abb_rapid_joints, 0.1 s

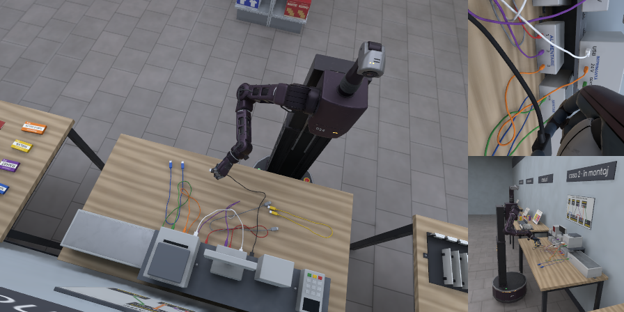R joints -39 40 10 121 -17 -56 16, 299 -440 948, 2 -72 -69, 100 3 0, 8, tips 15 23 92, 15 50 93, 6 38 53, -8 35 48, -18 34 43. Torso joints 831. Base. Camera 792 -308 2210, -43 -4 -90, -22 97 6
MoveAbsJ [-38.6,40.1,9.6,121.1,-17.4,-56.5,16.3], vmax, fine, tool0;
g_MoveTo 8.3;
Set_thumb [15.3,23.1,92.1];
Set_index [15.1,50.3,93.4];
Set_middle [5.5,37.7,52.5];
Set_ring [-8.1,35.0,47.5];
Set_little [-18.1,34.3,42.9];
Set_torso [830.9];
Set_base [0.0,0.0,0.0];

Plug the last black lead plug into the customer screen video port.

MoveAbsJ [-41.4,48.3,10.5,127.6,-10.5,-53.4,12.3], vmax, fine, tool0;
g_MoveTo 0.0;
Set_thumb [17.1,47.0,76.1];
Set_index [21.3,24.2,70.4];
Set_middle [5.5,37.8,52.4];
Set_ring [-8.6,35.8,46.9];
Set_little [-18.1,35.0,42.6];
Set_base [0.1,-0.1,0.0];
